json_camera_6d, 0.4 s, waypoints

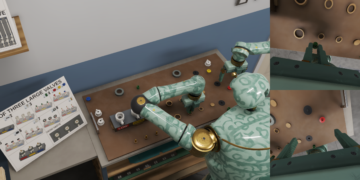R 530 -69 1612, -1 63 78, 97 -18 16, 110. L 293 103 1547, 0 62 78, 94 -27 21, 15. Base. Camera 1348, 1 -63 -78
{"right": {"position": [0.530, -0.069, 1.612], "rotation": [-0.235, -0.758, 0.608, 0.972, -0.176, 0.156], "gripper": 0.110}, "left": {"position": [0.293, 0.103, 1.547], "rotation": [-0.342, -0.736, 0.584, 0.940, -0.266, 0.215], "gripper": 0.015}, "base": [0.000, 0.000, 0.000]}

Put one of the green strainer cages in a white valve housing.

{"right": {"position": [0.530, -0.069, 1.612], "rotation": [-0.235, -0.758, 0.608, 0.972, -0.177, 0.155], "gripper": 0.110}, "left": {"position": [0.206, 0.088, 1.523], "rotation": [-0.343, -0.735, 0.585, 0.939, -0.263, 0.220], "gripper": 0.014}, "base": [0.000, 0.000, 0.000]}
